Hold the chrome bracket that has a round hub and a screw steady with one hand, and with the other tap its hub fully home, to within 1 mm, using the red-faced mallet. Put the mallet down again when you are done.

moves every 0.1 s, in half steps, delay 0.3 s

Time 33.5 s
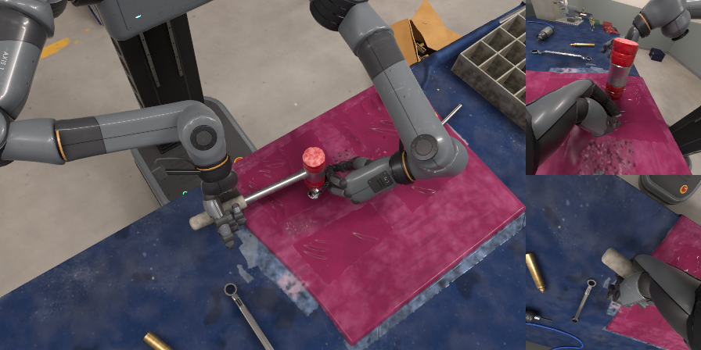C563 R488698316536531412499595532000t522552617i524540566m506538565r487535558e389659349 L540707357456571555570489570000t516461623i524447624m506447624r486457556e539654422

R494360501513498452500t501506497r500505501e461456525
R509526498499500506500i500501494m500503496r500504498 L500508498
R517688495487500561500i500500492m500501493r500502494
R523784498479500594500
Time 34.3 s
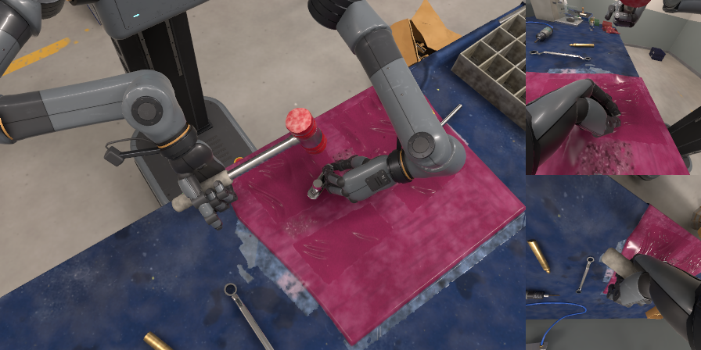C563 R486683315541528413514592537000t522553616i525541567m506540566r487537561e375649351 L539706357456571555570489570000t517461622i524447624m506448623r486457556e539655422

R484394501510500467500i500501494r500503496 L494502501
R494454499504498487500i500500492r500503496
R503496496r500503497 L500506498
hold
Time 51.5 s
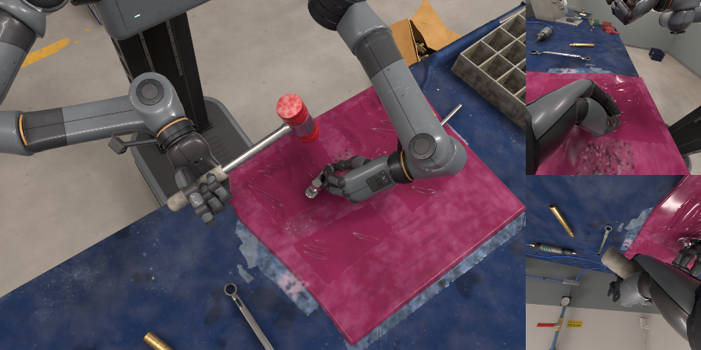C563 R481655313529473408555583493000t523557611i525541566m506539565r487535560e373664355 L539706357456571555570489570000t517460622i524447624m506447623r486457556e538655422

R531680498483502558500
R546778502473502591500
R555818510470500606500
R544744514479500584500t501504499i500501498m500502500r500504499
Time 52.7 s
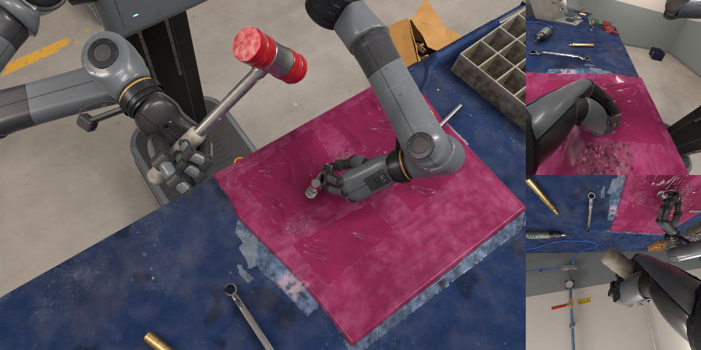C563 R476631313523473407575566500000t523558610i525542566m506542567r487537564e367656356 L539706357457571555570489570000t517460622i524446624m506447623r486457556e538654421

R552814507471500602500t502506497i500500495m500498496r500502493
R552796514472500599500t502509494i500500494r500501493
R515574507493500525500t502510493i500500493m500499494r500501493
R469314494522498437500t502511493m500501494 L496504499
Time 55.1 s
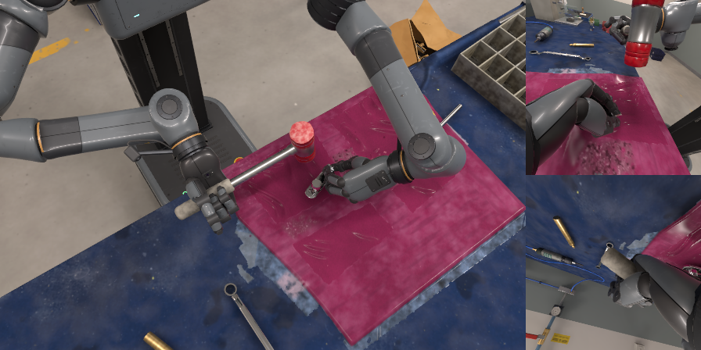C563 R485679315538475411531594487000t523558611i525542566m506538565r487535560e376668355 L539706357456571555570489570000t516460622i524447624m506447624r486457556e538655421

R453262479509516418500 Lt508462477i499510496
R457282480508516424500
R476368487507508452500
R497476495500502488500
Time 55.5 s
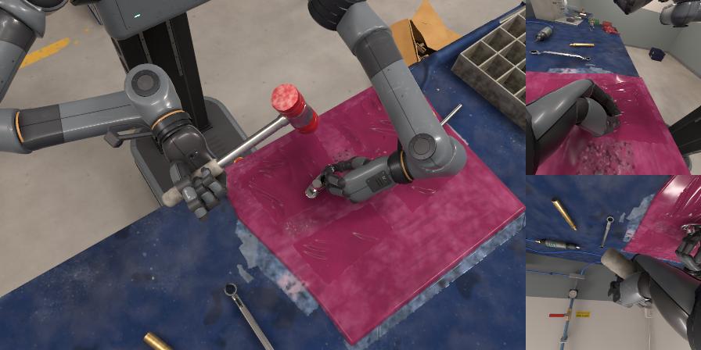C563 R479650312522468408558580486000t523558611i525542566m506538565r487535560e373663355 L539706357456571555570489570000t516460622i524447624m506447624r486457556e538655421

R528632503487502540500
R552758507474502585500
R565816514467500604500t500503500i500500498m500503500r500504499
R564802518467500600500t501507497i500500497m500505501r500505500
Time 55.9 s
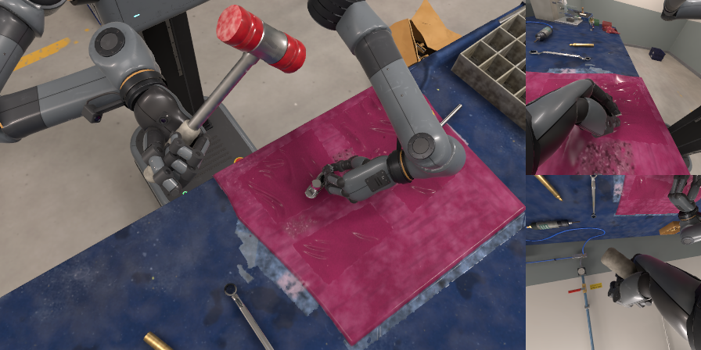C563 R475631310509465407574565483000t523558611i525542566m506538565r487534560e373658353 L539706357456571555570489570000t516460622i524446624m506447624r486457556e538655421

R521598510490498533500t502510493i500501495m500506501r500505501
R467340492520498445500t503511493i500501494
R436212484536498405500t502510493i500500493m500503497r500503497
R433176486538498393500t503511493i500500493m500500494r500501494
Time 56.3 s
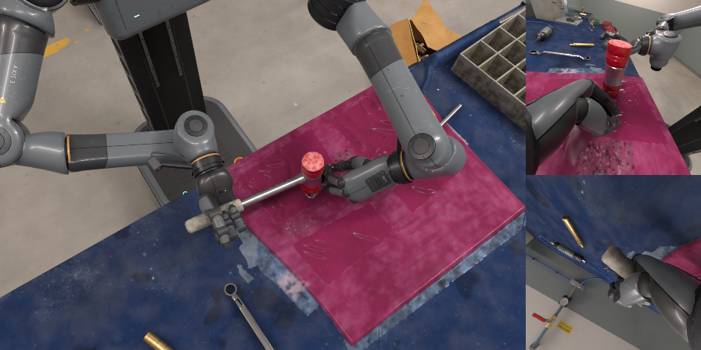C563 R489692314535460416517592464000t523557612i525542566m506541567r487534565e385675355 L540707357456571555570489570000t516461622i524447624m506447624r486457556e539655422

R453262491527498420500
R483400495512498466500
R517566495494502519500t501503499i500499497m500496497r500502495
R546716502477502569500t502506496i500498495m500495496r500502494
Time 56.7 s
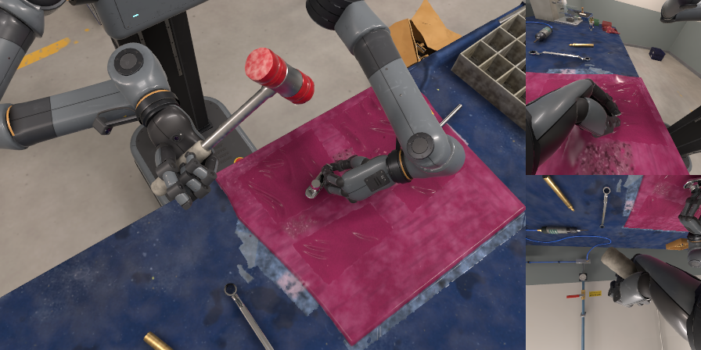C563 R475632310509464407573566482000t523559610i525543566m506543566r487537563e374661354 L539706357457571555570489570000t517460622i524446624m506447623r486457556e538654421

R561800511468502598500t502507494i500498494m500494495r500501493
R564820518466500606500t502509494m500496494r500501492
R540690515480498563500t502510493i500500493m500500495
R488436498510498477500t503512492m500503497e480476496
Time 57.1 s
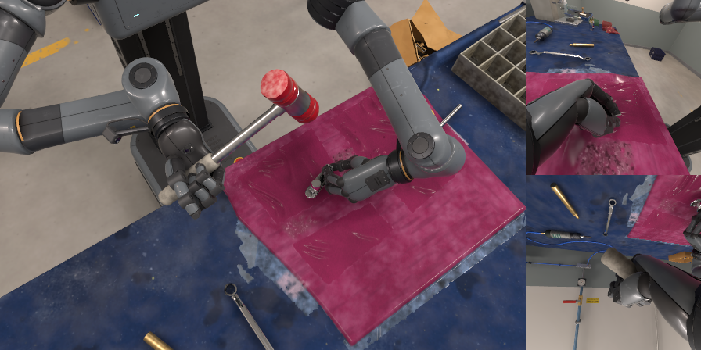C563 R481657311520461410552582476000t523557611i525542566m506539566r487536562e374663354 L539706357456571555570489570000t516460622i524447624m506447623r486457556e538655421

R446252484532500416500t501503501i500500498m500506502r500504499e431418489
R434174484536500393500t502506498i500501497m500507503r500505500
R441216489533498407500t502510495i500501495m500507503r500505501
R469340494520498447500t503513491i500501493m500506501
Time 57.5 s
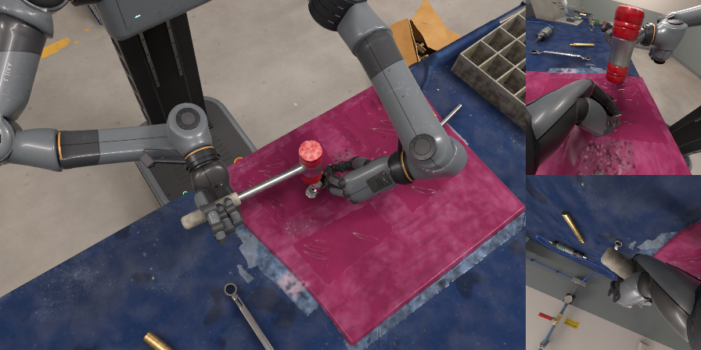C563 R485674312527459413536588470000t523558610i525542566m506537564r487534560e382673355 L540707357456571555570489570000t516460622i524447624m506447624r486457556e538655422

R503496496503500496500m500504498r500503497
R535660498483502550500t503512492i500500493m500500495r500502494
R556774506470502588500
R564816516467500604500t501502501i500498498m500495497r500501495
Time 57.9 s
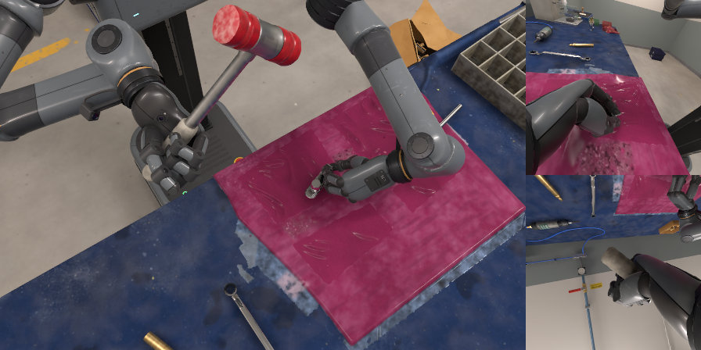C563 R474627310508467406577562484000t523559611i525543566m506544568r487537564e373657353 L539706357456571555570489570000t517460622i524446624m506447623r486457556e538654421

R558770519471498590500t501504498i500498496m500493496r500501493
R511546508497498514500t502507495i500497495m500493497r500501492
R459306488526498434500t502508495i500499494m500495496r500501492
R434194482537500399500t502509494i500500493m500499495r500502493e425404488
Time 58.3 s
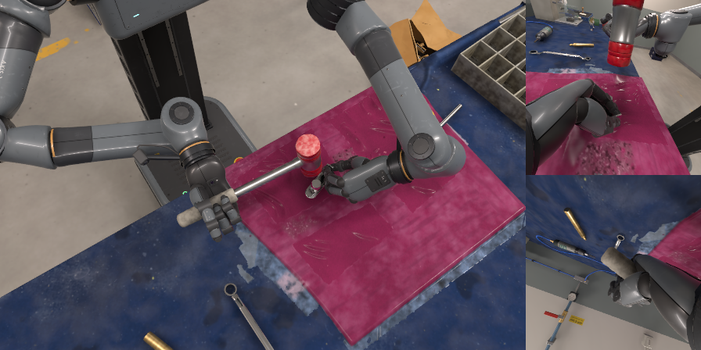C563 R485677312529459413532589469000t523558611i525543566m506543567r487536562e381670354 L539706357456571555570489570000t516460622i524447624m506447624r486457556e538654421

R433182486536498395500t503510493i500500493m500503496r500502494
R459290492525498429500
R489428496t501504500i500500497m500506501r500504499
R523598498490502531500t502507497i500500496m500507503r500505500
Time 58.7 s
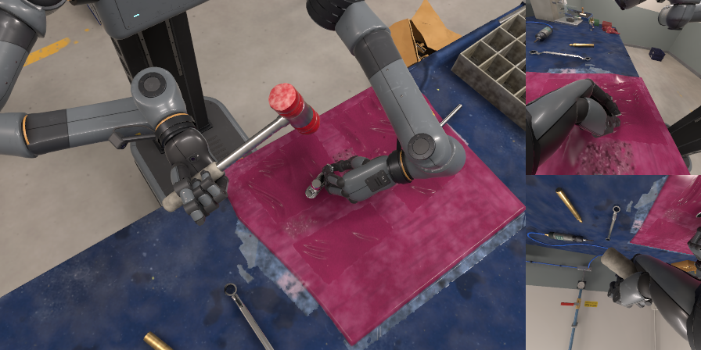C563 R478645310514462409563575479000t523557611i525542566m506536564r487534561e375664354 L539706357456571555570489570000t516460622i524447624m506447623r486457556e538654421

R550738505474502577500t503510494i500500495r500505500
R563808514467500600500i500500493m500506502
R566820518466500606500t503512492m500504498r500503496
R536672515481498558500t503512492i500500493m500501495r500502494
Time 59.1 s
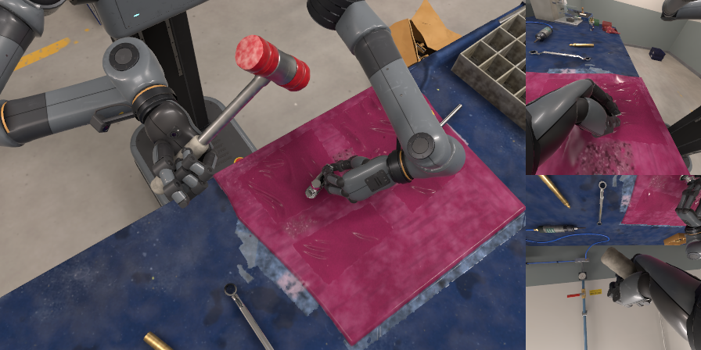C563 R477636309511465407571569482000t523557612i525542567m506539566r487536562e373658353 L539706357456571555570489570000t516460622i524446624m506447624r486457556e538655421

R491460502506498487500
R474390497517498464500t501503499i500498497m500494496r500501493 Lt509462476m500520487
R484430499t502505497i500497496m500493497r500501493
Rt502507495i500497495m500493497r500501492
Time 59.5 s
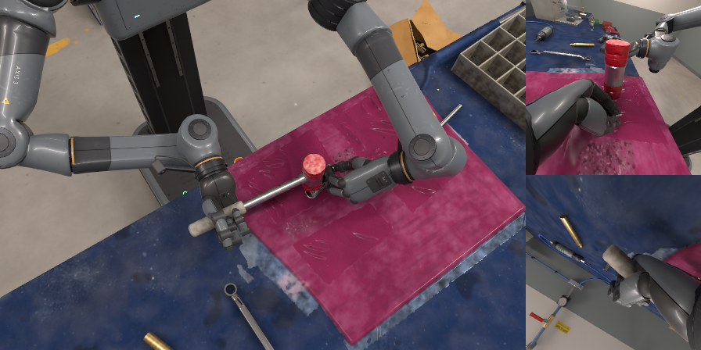C563 R489690313535460415520591464000t524559610i525543566m506544567r487536563e386675355 L540707356456571555570489570000t516460622i524447624m506447624r486457556e538654422

R503498496502500498500i500498494m500495496r500501492
Rt503510493i500500493m500498495
Rt503512492i500500492m500502495r500502493
R498498500503500496500
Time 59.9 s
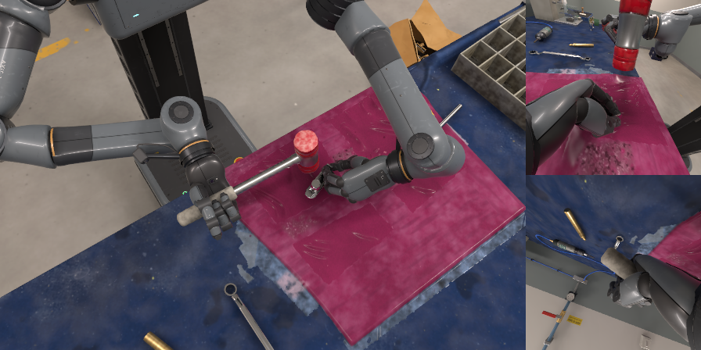C563 R485677313530460414531590469000t524557611i525542566m506537565r487535561e380671355 L539706357456571555570489570000t517460622i524447624m506447623r486457556e538654421

Rt501503501i500500498m500506502r500504498
R500498498t502506498i500500497m500507503r500504499
Rt502510495i500500495r500505500
Rt503512492i500500493m500506502r500504498
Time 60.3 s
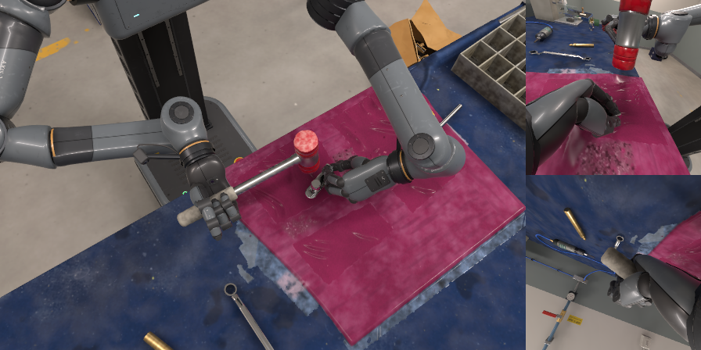C563 R485677313530459414532590469000t524558610i525542566m506536564r487535561e381671355 L539706357456571555570489570000t517460622i524446624m506447623r486457556e538654421

Rt503512492m500504498r500502496
R494484501503502492500t503512492i500500493m500501496r500501493
R475426514503512472500
R457370525505520452500t501502500i500499497m500494496r500501495e495480493
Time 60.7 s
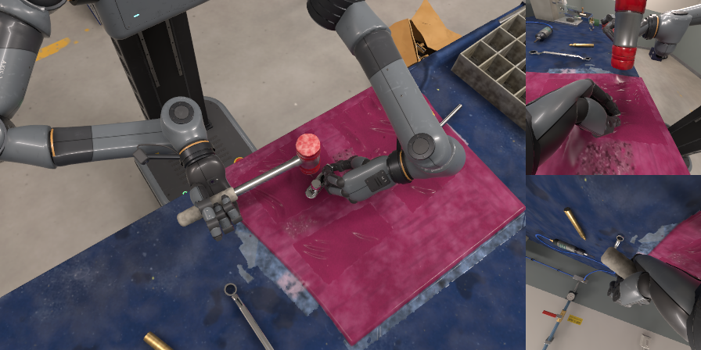C563 R485677312530459414532590469000t524558611i525543566m506543568r487537563e380671355 L539706357456571555570489570000t517460622i524446624m506447623r486457556e538654421

R448346529505522442500t501505498i500498496m500493497r500502494e504480491
R446342529505524442500t502508494i500498494
R446340527505526442500t502509494m500495495r500501493
R453358524504524446500i500499493m500498495
